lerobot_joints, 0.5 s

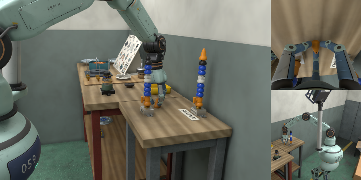R joints -50 53 74 -15 47 69, 395 469 827, 8 -2 -100, 98 -18 9, 26, tips 0 -21 146, 18 10 146, -18 11 147. Torso joints 268. Base. Camera 383 -503 1162, -9 96 -28, 100 9 1
{"j1.pos": -49.6, "j2.pos": 52.5, "j3.pos": 73.9, "j4.pos": -14.6, "j5.pos": 46.7, "j6.pos": 69.4, "grip.pos": 19, "thumb_x.pos": 0.0, "thumb_y.pos": -21.3, "thumb_z.pos": 146.1, "index_x.pos": 18.1, "index_y.pos": 10.4, "index_z.pos": 146.5, "middle_x.pos": -18.3, "middle_y.pos": 10.7, "middle_z.pos": 146.6, "t1.pos": 268.3, "forward.pos": 0.0, "left.pos": 0.0, "turn_left.pos": 0.0}

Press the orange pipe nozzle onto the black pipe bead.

{"j1.pos": -49.6, "j2.pos": 52.4, "j3.pos": 74.1, "j4.pos": -14.6, "j5.pos": 46.5, "j6.pos": 69.4, "grip.pos": 3, "thumb_x.pos": 0.0, "thumb_y.pos": -16.3, "thumb_z.pos": 145.4, "index_x.pos": 10.6, "index_y.pos": 6.0, "index_z.pos": 144.9, "middle_x.pos": -10.8, "middle_y.pos": 5.8, "middle_z.pos": 145.0, "t1.pos": 268.3, "forward.pos": 0.0, "left.pos": 0.0, "turn_left.pos": 0.0}
